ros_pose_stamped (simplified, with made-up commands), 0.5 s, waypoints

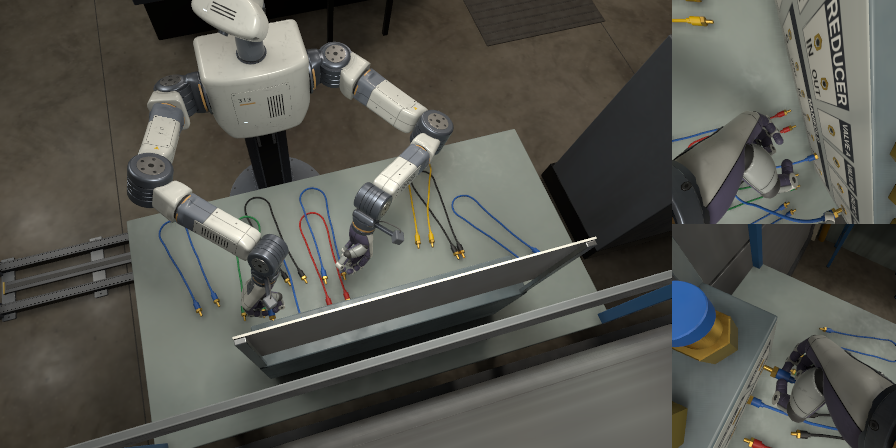R 691 -106 154, 31 36 -88, 0 -92 -38, 3, tips 19 33 106, 18 57 108, 7 45 63, -10 43 55, -22 42 51. L 643 90 168, 46 -78 -42, 0 -47 88, 14, tips 17 -26 107, 17 -68 108, 7 -43 75, -10 -40 67, -21 -39 59. Base. Camera 982 -53 1350, -37 13 -92, 27 96 2
right_pose: {position: {x: 0.6914, y: -0.1065, z: 0.1540}, orientation: {x: -0.968, y: 0.029, z: -0.156, w: 0.193}}
right_gripper: {position: 0.0034}
right_thumb: {thumb_x: 0.0187, thumb_y: 0.0328, thumb_z: 0.1065}
right_index: {index_x: 0.0184, index_y: 0.0573, index_z: 0.1082}
right_middle: {middle_x: 0.0066, middle_y: 0.0451, middle_z: 0.0626}
right_ring: {ring_x: -0.0102, ring_y: 0.0432, ring_z: 0.0552}
right_little: {little_x: -0.0223, little_y: 0.0420, little_z: 0.0508}
left_pose: {position: {x: 0.6430, y: 0.0901, z: 0.1684}, orientation: {x: 0.834, y: 0.122, z: 0.202, w: 0.499}}
left_gripper: {position: 0.0142}
left_thumb: {thumb_x: 0.0173, thumb_y: -0.0263, thumb_z: 0.1067}
left_index: {index_x: 0.0172, index_y: -0.0677, index_z: 0.1076}
left_middle: {middle_x: 0.0065, middle_y: -0.0433, middle_z: 0.0748}
left_ring: {ring_x: -0.0098, ring_y: -0.0404, ring_z: 0.0667}
left_little: {little_x: -0.0211, little_y: -0.0390, little_z: 0.0593}
base: {forward: 0.0000, left: 0.0000, turn_left: 0.000}

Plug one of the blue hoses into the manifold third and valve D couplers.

right_pose: {position: {x: 0.7031, y: -0.1081, z: 0.1537}, orientation: {x: -0.968, y: 0.029, z: -0.156, w: 0.193}}
right_gripper: {position: 0.0000}
right_thumb: {thumb_x: 0.0191, thumb_y: 0.0408, thumb_z: 0.1021}
right_index: {index_x: 0.0214, index_y: 0.0442, index_z: 0.1003}
right_middle: {middle_x: 0.0066, middle_y: 0.0451, middle_z: 0.0627}
right_ring: {ring_x: -0.0107, ring_y: 0.0437, ring_z: 0.0551}
right_little: {little_x: -0.0219, little_y: 0.0420, little_z: 0.0511}
left_pose: {position: {x: 0.6431, y: 0.0898, z: 0.1684}, orientation: {x: 0.834, y: 0.122, z: 0.202, w: 0.499}}
left_gripper: {position: 0.0147}
left_index: {index_x: 0.0171, index_y: -0.0676, index_z: 0.1076}
left_middle: {middle_x: 0.0065, middle_y: -0.0437, middle_z: 0.0751}
left_ring: {ring_x: -0.0098, ring_y: -0.0404, ring_z: 0.0664}
left_little: {little_x: -0.0214, little_y: -0.0395, little_z: 0.0590}
base: {forward: 0.0000, left: 0.0001, turn_left: 0.000}
